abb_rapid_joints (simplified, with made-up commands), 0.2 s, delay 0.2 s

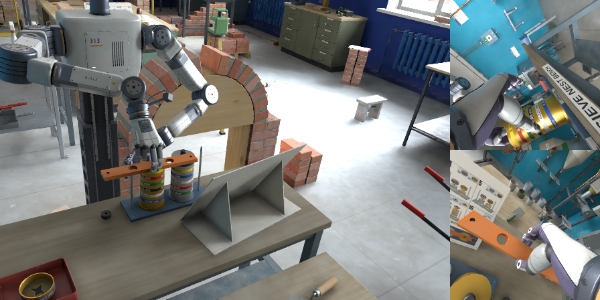R joints 95 20 -102 86 59 -68 76, 651 -33 253, 0 0 -100, 100 -1 0, 36, tips 15 21 124, 24 72 125, 6 72 125, -10 42 56, -22 42 51. L joints 13 41 -67 109 -93 -12 38, 440 15 78, 95 -26 -15, 26 96 1, 96, tips 15 10 124, 21 -103 125, 4 -103 125, -12 -103 121, -27 -99 105. Torso joints 837. Base. Camera 1554 -395 856, -72 50 -49, 52 85 10
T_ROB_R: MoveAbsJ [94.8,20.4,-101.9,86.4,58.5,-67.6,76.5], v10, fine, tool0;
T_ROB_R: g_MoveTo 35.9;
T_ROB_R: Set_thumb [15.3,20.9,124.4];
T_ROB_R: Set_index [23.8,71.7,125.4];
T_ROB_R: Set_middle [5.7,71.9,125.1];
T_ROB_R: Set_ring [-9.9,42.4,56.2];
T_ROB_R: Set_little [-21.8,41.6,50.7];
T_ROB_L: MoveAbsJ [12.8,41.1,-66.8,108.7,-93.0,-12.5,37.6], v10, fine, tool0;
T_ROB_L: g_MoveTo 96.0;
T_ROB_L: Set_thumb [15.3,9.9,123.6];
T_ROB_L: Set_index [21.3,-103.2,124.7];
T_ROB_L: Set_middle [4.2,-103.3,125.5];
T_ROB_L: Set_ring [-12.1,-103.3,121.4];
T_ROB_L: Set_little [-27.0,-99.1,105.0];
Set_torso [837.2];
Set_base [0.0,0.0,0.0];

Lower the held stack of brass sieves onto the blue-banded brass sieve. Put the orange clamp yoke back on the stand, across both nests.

T_ROB_R: MoveAbsJ [94.9,13.3,-101.2,96.5,55.6,-77.1,90.6], v300, fine, tool0;
T_ROB_R: g_MoveTo 21.1;
T_ROB_R: Set_thumb [18.3,53.3,114.1];
T_ROB_R: Set_index [22.3,54.7,121.3];
T_ROB_R: Set_middle [5.2,56.8,119.9];
T_ROB_R: Set_ring [-10.0,41.8,56.5];
T_ROB_R: Set_little [-21.4,41.7,50.6];
T_ROB_L: MoveAbsJ [9.2,42.2,-67.1,111.8,-91.7,-14.4,33.2], v80, fine, tool0;
T_ROB_L: Set_index [21.3,-103.7,124.8];
T_ROB_L: Set_middle [4.3,-103.1,124.8];
T_ROB_L: Set_ring [-12.1,-103.4,121.4];
T_ROB_L: Set_little [-27.1,-103.2,102.9];
Set_torso [840.0];
